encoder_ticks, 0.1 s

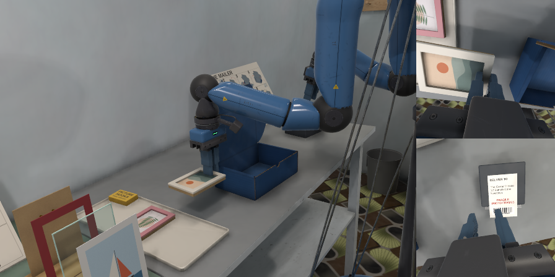R joints 10 -13 130 3 -102 -9, 394 -263 173, 27 0 -96, 0 -100 0, 34. L joints 32 -7 116 -1 -109 -32, 339 382 118, -1 1 -100, 1 -100 -1, 13. Torso joints 792. Base. Camera -319 1046 535, 66 -67 -33, -73 -68 -8
2167,1906,3528,2078,889,1940,34,2415,1972,3369,2039,803,1686,13,792,0,0,2048

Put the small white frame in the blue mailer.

2166,1905,3528,2078,889,1941,34,2282,1922,3414,2046,807,1820,0,792,0,0,2048
